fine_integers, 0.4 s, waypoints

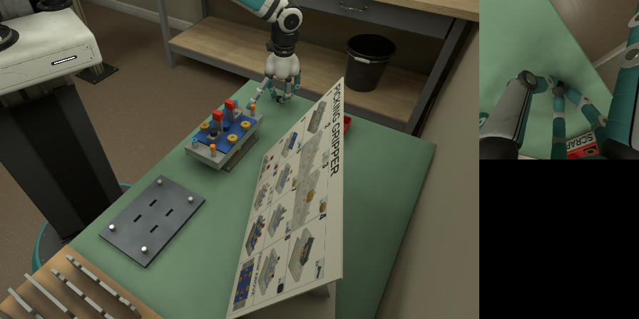R 336 656 19, 0 0 -100, 94 33 0, 20, tips 0 -17 147, 113 -36 129, 11 15 147, -10 14 147, -113 -36 129. Base. Camera 961 76 636, -56 38 -73, 58 82 -2
33611,65626,1853,-18184,-25605,52,1984,0,-1725,14656,11316,-3649,12896,1104,1522,14664,-1046,1430,14663,-11310,-3648,12897,0,0,0

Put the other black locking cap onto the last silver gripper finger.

33597,65630,1856,-18184,-25606,54,85,0,-1125,14518,11311,-3640,12905,781,1053,14506,-756,1023,14535,-11305,-3639,12905,0,-36,0
